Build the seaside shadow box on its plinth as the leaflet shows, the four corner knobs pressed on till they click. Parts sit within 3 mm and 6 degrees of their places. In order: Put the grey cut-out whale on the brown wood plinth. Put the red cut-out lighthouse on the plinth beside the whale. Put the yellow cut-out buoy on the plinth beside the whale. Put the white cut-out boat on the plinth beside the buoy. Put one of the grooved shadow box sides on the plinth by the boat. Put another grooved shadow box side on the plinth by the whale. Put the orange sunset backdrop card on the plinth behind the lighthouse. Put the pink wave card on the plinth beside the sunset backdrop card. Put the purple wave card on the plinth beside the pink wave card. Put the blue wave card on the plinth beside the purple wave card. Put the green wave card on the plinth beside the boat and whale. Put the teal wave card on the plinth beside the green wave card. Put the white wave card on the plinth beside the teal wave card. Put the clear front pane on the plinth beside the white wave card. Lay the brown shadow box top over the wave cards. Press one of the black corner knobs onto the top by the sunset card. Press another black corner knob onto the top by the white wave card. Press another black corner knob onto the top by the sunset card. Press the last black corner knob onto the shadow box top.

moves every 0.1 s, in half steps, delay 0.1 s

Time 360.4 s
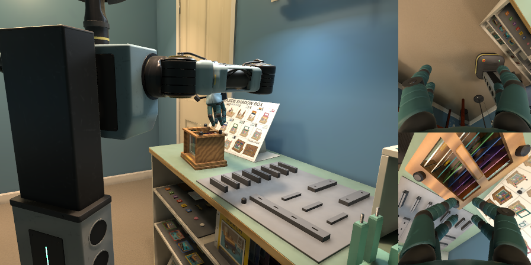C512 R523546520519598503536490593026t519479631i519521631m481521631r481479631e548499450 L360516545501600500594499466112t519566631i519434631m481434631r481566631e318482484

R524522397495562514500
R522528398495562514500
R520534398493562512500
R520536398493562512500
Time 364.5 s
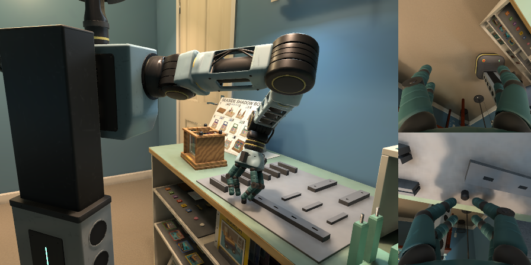C512 R534585428474592472573500432026t519479631i519521631m481521631r481479631e546493378 L360516545500600500594500466112t519566631i519434631m481434631r481566631e318481484

hold
hold
hold
Rt500504500i500495500m500496500r500505500
hold
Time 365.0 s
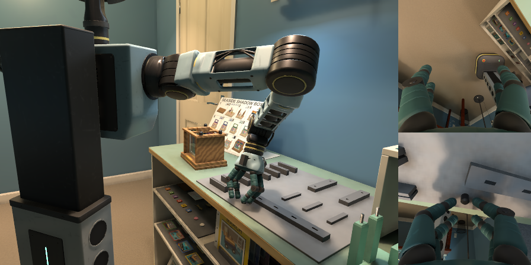C512 R534586428474592472573500432026t519479631i519521631m481521631r481479631e547493379 L360516545500600500594500466112t519566631i519434631m481434631r481566631e318481484

Rt500504500i500495500m500496500r500505500
Rt500504500i500495500m500496500r500505500
Rt500504500i500495500m500496500r500505500
Rt500504500i500495500m500496500r500505500
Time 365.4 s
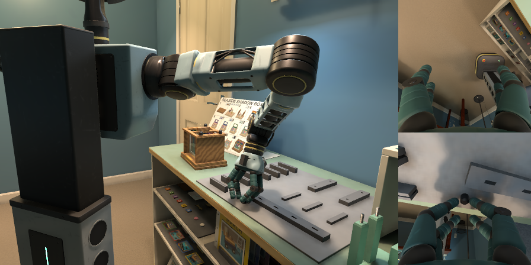C512 R534586428474593473573500432015t519484631i519515631m481516631r481485631e547493379 L360516545500600500594500466112t519566631i519434631m481434631r481566631e318481484

Rt500499500i500499500m500496500r500505500
Rm500496500r500505500
Ri500500499m500496500r500505500
Rm500496500r500505500
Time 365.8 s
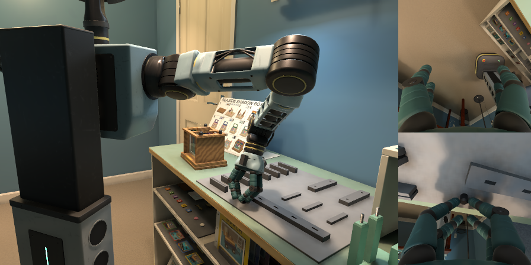C512 R534586428474593473573500432015t519483631i519514632m481511631r481491631e547493379 L360516545500600500594500466112t519566631i519434631m481434631r481566631e318481484

Rm500496500r500504500
Rm500496500
Rm500496500
Rt500502500i500496499m500497499r500504498
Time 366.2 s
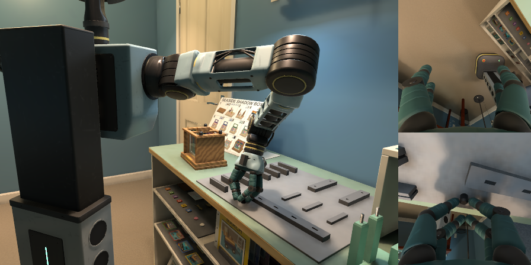C512 R534586428474593473573500432015t519483631i519514631m481508631r481494632e547493379 L360516545500600500594500466112t519566631i519434631m481434631r481566631e318481484

Rt500505498i500491497m500493496r500509496
Rt500508497i500486495m500488494r500514493
Rt500508497m500488494r500514493
hold
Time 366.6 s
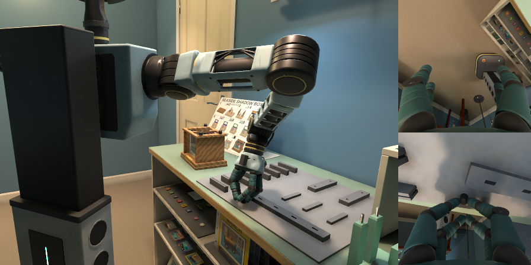C512 R534586428474593473573500432011t519485630i519512631m481507631r481495631e547493379 L360516545500600500594500466112t519566631i519434631m481434631r481566631e318481484

Ri500489495
hold
hold
R498498500502498500500
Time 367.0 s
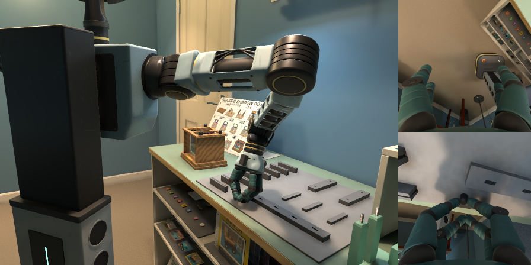C512 R534586428474593473573500432011t519485630i519512630m481507631r481496631e547493379 L360516545500600500594500466112t519566631i519434631m481434631r481566631e318481484

R497496505502496500500
R494488518504490499500
R492480533508482500500
R488468552512470499500
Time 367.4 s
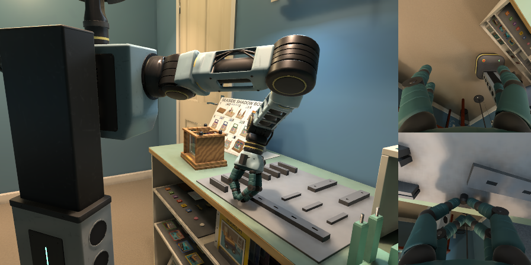C512 R534585429475593473575501434011t519485630i519511630m481507631r481496631e547494380 L360516545500600500594500466112t519566631i519434631m481434631r481566631e318481484

R484460570515460501500
R480452585516452500500
R476450595518448500500
R475448599518444498500
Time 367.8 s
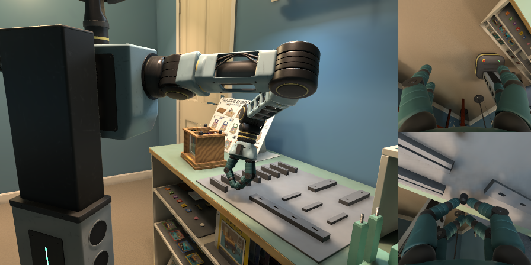C512 R532580440480595475587505451011t519485630i519511630m481507631r481496631e550496384 L360516545500600500594500466112t519566631i519434631m481434631r481566631e318481484

R473446597516444498500
R471446598516442496500
R471446598514442497500
R469448598514442497500
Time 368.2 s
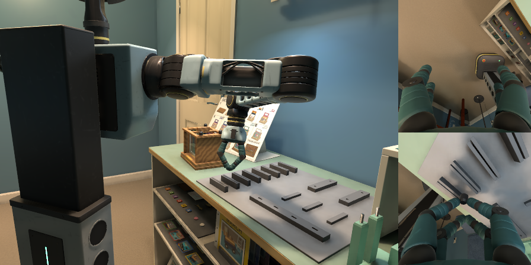C512 R528570457489597479598507483011t519485630i519511630m481507631r481496631e555500397 L360516545500600500594500466112t519566631i519434631m481434631r481566631e318481484

R469446598511442495500e514512606
R466446597511442495500
R466446597509442494500
R466448595508442492500
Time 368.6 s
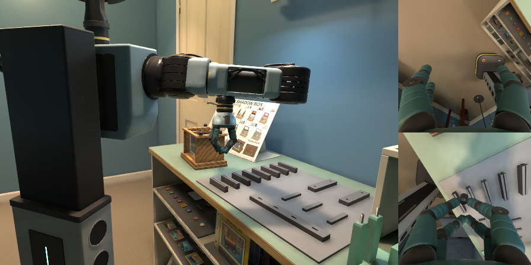C512 R522560477499599485597504522011t519485630i519511630m481507631r481496631e557503420 L360516545500600500594500466112t519566631i519434631m481434631r481566631e318481484

R464448595506442492500
R463448594506440492500
R462450596504440491500
R460458595503440489500e460480605
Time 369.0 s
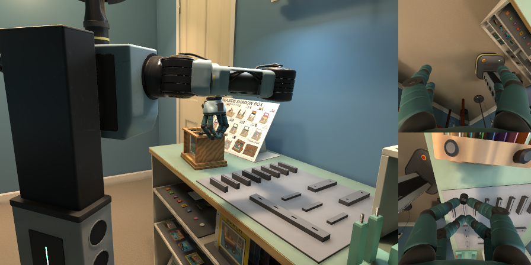C512 R517552492507599488586500551011t519485630i519511630m481507631r481496631e555503434 L360516545500600500594500466112t519566631i519434631m481434631r481566631e318482484

R458464597501440489500
R456474597501440487500e446468596 Le502496501
R455482600499438488500e438466592
R455490600499438486500e431468587
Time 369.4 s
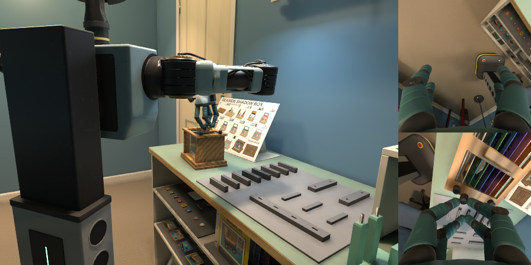C512 R509545511518598493559495581011t519485630i519511630m481507631r481496631e544498456 L360516545500600500594500466112t519566631i519434631m481434631r481566631e318481484

R452496598497438486500e424476583
R452502598496438484500
R452504596494438485500
R453506592494440483500
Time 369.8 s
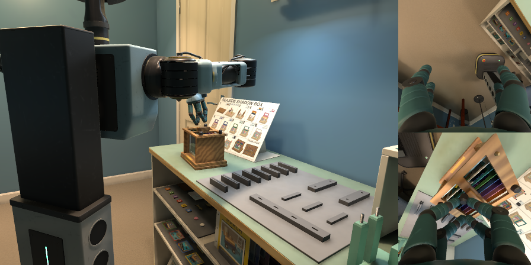C512 R500545529527596498525495597011t519485630i519511630m481507631r481496631e530494470 L360516545500600500594500466112t519566631i519434631m481434631r481566631e318482484

R457508583492446485500
R464508569495456487500
R474506552496468491500
R485504531499480494500
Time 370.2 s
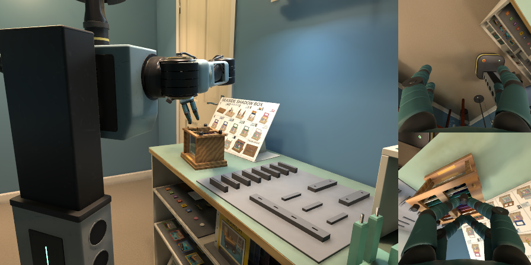C512 R493546543535594502495500600011t519485630i519511630m481507631r481496631e516494479 L360516545500600500594500466112t519566631i519434631m481434631r481566631e318482484

R494504516501488496500
Rt500507498i500492497m500490495r500511495
Rt500504499i500496499m500494498r500507497
Rt500503499i500497499m500495498r500506497
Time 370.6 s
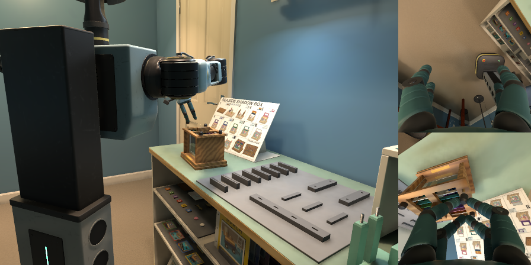C512 R491546546537593504488500599011t519485630i519512630m481507631r481496631e513494480 L360516545500600500594500466112t519566631i519434631m481434631r481566631e318482484

hold
hold
hold
hold
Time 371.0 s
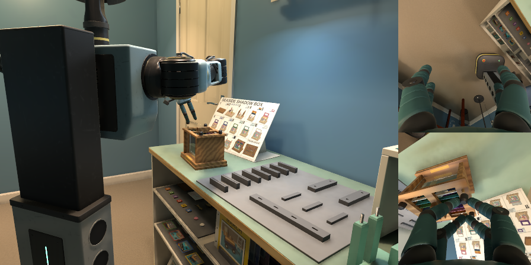C512 R491547546537593505488500599012t519485630i519513631m481508631r481495631e513494480 L360516545501600500594500466112t519566631i519434631m481434631r481566631e318482484

R503498495
hold
R503498495
hold
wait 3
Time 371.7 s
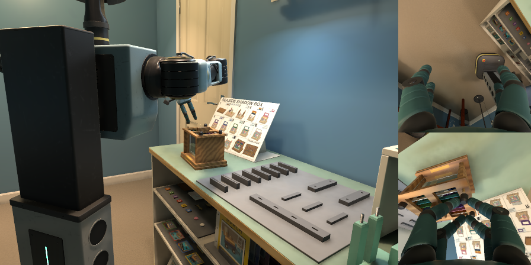C512 R492546546537593505488500599012t519485630i519513631m481508631r481495631e514494480 L360516545501600500594500466112t519566631i519434631m481434631r481566631e318482484

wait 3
R501502496
R501506496
R501510496
R501512496498498500500
R501512496
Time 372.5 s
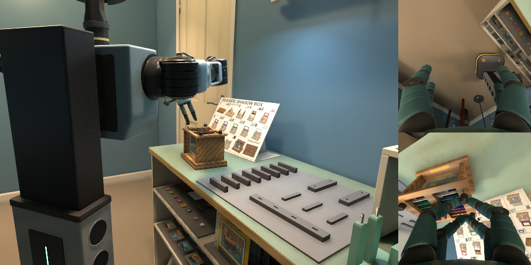C512 R492548546537593505488500599012t519485630i519513631m481508631r481495631e514495480 L360516545501600500594500466112t519566631i519434631m481434631r481566631e318482484

R501512496
R501512496500500502500
R501510498
R501508498
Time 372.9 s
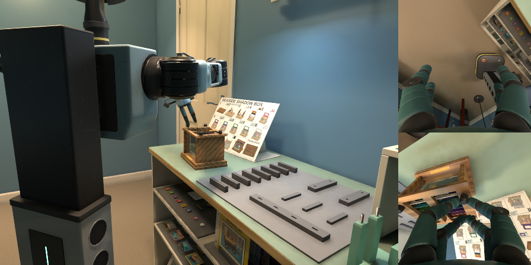C512 R492550546537593504487501599012t519485630i519513631m481508631r481495631e514496480 L360516545501600500594500466112t519566631i519434631m481434631r481566631e318482484

hold
hold
hold
R503504497i500494498m500494497r500507497
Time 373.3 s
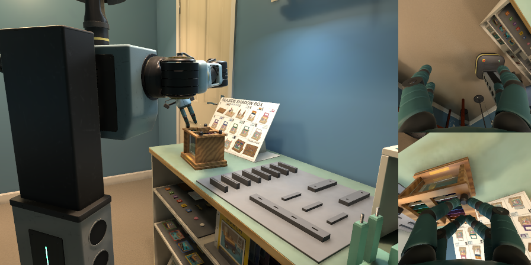C512 R492551546537593504487501599012t519485630i519513631m481508631r481495631e514496480 L360516545501600500594500466112t519566631i519434631m481434631r481566631e318482484

R503508497t500504499i500493498m500493497r500508497
R503514497
R503516497i500493497r500508496
R505518497t500505498i500491496m500491496r500510495
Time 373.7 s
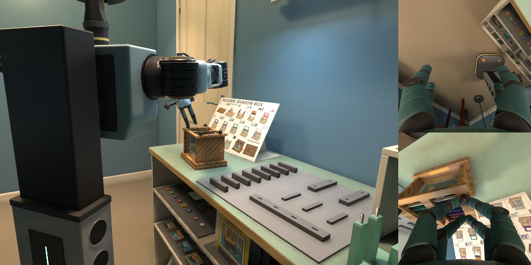C512 R492552546537593504487500599012t519485630i519513631m481507631r481495631e514497480 L360516545501600500594500466112t519566631i519434631m481434631r481566631e318482484

R505516497t500507498i500489496m500489495r500512494
hold
Rt500508497i500488495m500487494r500513493
R501502498t500509497i500486494m500485493r500515492
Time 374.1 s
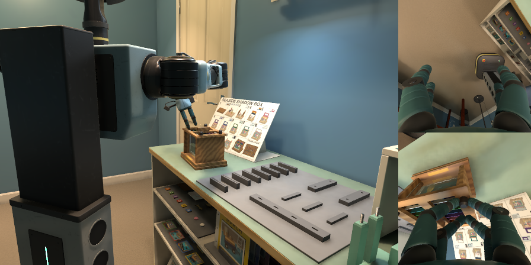C512 R492553546536593505487500599011t518485630i519512630m481507631r481496631e515498479 L360516545501600500594499466112t519566631i519434631m481434631r481566631e318481484

R501496498t500510496i500484493m500484492r500517491
R500488498i500483493m500483491
R499484496
Ri500484493
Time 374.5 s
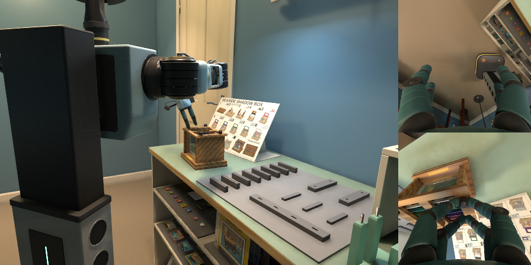C512 R492552546536593504487500599010t518485630i519511630m481507631r481496631e514497479 L360516545500600500594500466112t519566631i519434631m481434631r481566631e318482484

R499490494
hold
hold
hold
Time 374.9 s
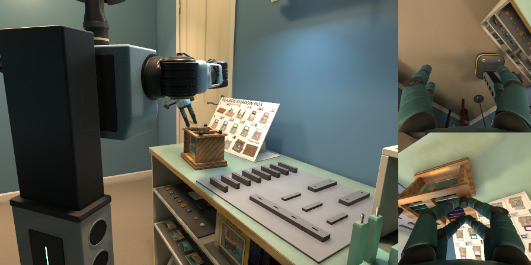C512 R492551546537593504487501599010t518485630i519511630m481507631r481496631e514497479 L360516545501600500594500466112t519566631i519434631m481434631r481566631e318482484

R501500498
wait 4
R501500498
R502500500
R502504500
R502506500
R501506498
